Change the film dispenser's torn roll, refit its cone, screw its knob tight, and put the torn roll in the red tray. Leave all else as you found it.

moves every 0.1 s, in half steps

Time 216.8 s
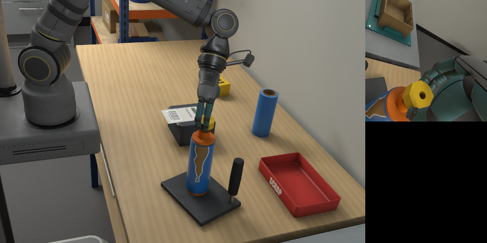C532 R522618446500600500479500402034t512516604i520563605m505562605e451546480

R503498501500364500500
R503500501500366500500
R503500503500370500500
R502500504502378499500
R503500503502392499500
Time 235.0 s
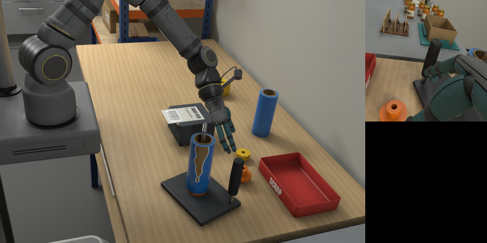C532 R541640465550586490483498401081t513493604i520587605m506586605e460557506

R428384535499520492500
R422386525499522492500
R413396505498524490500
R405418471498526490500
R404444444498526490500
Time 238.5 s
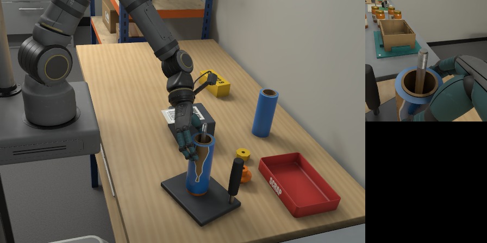C532 R521639446555580474457500410066t513501605i520582605m506576605e451550502

Rt500504500m500495500
Ri500495500m500495500
Ri500496500m500495500
Rt500503500i500496500m500495500
Rt500499500i500496500m500500499
Ri500496500m500501500
Ri500496500
Rt500499500i500496500
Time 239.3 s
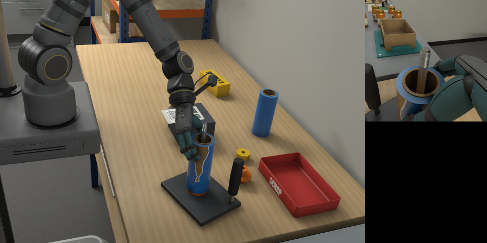C532 R521639445555580474457500409056t513503605i520572605m506572605e451550502

R502486499i500496500
R503464501t500503500i500499500m500498500
R503432501t500511500i500496500m500495499
R500400500t501519499i500493499m500491498
R499376498t501519499i500492499m500491498
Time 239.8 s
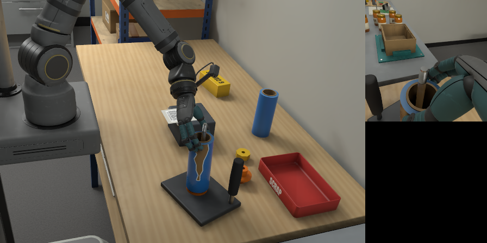C532 R522630446555580474458500409051t512506605i520569605m506571605e446546497

R499362498t502519498i499490499m500488498
R499354498t502519498
R500352500
R500356500
R502364499
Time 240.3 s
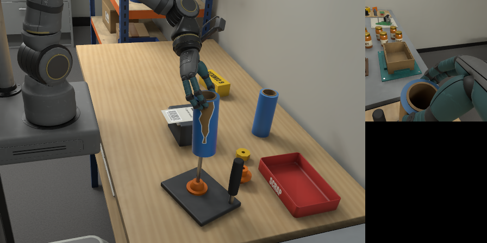C532 R521601446555580474458500409050t513506605i520567605m506570605e431540482

R507384501
R519408505500496500500
R538440512500492500500
R560474518500486500500
R585504524497482499500
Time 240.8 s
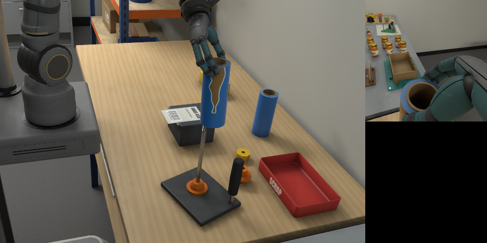C532 R526584447555580477461500408050t513506605i520567605m506570605e431540482

R605528531497476499500
R617548534499472498500e587530580
R622562535500470500500
R619574534500470500500
R616582533499470498500e588548527
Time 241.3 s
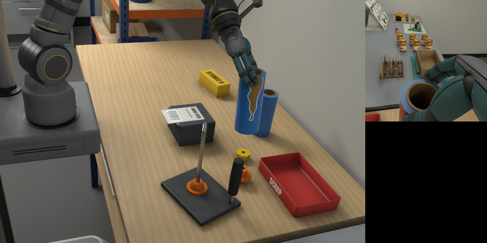C532 R549593454558580486478499402050t513506605i520567605m506570605e448546496

R612590532501468497500e584548503
R609592531502468499500e583548486
R609594531502468499500e583554480
R609594531502470499500e584562477
R600594529502472499500e577568477
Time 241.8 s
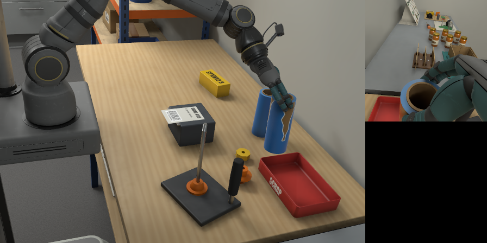C532 R571611461560580499499499400050t513506605i520567605m506570605e465557495

R584594523502476499500e568566477
R559586516501482497500
R534572509
R518552505
hold
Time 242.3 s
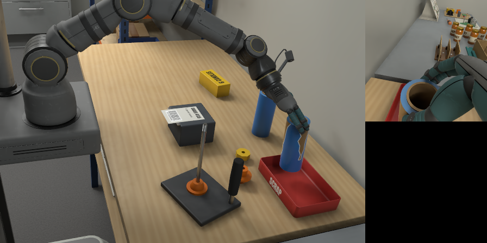C532 R583628465560580506511499401050t513506605i520567605m506570605e476568493

hold
hold
hold
hold
hold
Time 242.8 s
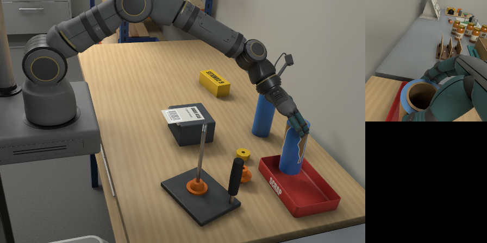C532 R584630465560579506511500401050t513506605i520567605m506570605e476569493

R497498499
hold
R497498499
R497498499
hold
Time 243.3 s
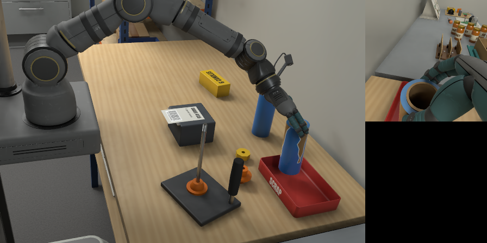C532 R583630465560579506511500401050t513506605i520567605m506570605e476569493

hold
hold
R507510497501500506500
R514524496502500510500
R515534495501500513500
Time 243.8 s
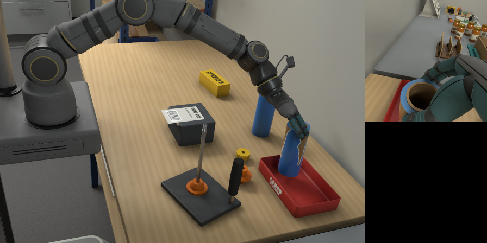C532 R585632465558581507511500401050t513506605i520567605m506570605e477570492

R514534496502500510500
R508526499t500520498
R504522498502500504500t500515499i500493500m500492499e510514487
Rt500505500i500498500m500497500e504506489
Rt501499500i500501500m500501500
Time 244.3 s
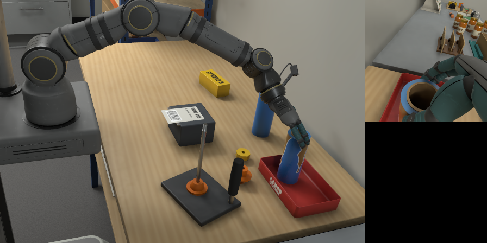C532 R586637464554584507511502401051t512506605i520568606m506570606e481575490

Rt501499500
Rt501498500i500502500m500502500
Rt500498500i500502500m500502500
Rt500495500i500508500m500507500
Rt500489500i500514500m500512500
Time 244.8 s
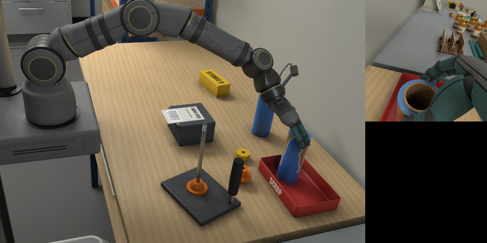C532 R586637464554584507511502401061t513501605i520574606m506575606e481575489

Rt500485497m500513499
Rt500489498i500508500
R500500500t500497499i500505499
R496490500i500504499m500503500
R484472498
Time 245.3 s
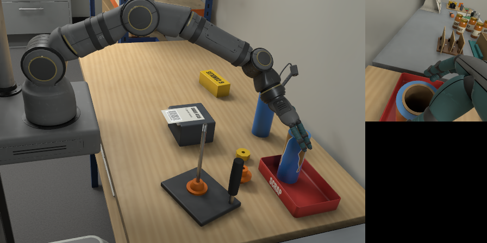C532 R586637464554584507511502401081t513491603i520587605m506587605e480575489

R471450497
R461432501
R459434516500498500500
R461450541499496498500
R463470570500492496500
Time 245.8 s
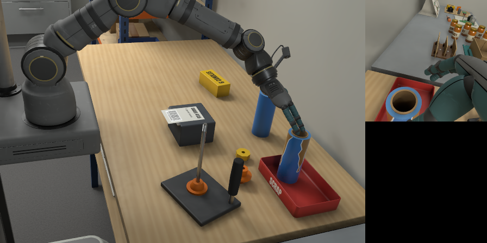C532 R578625468555583508512501401081t513491603i520588605m506588605e473564490

R463486601500488496500
R461494621499486494500
R459500633499486494500
R458500636501486493500e461482552
R461500637501486493500
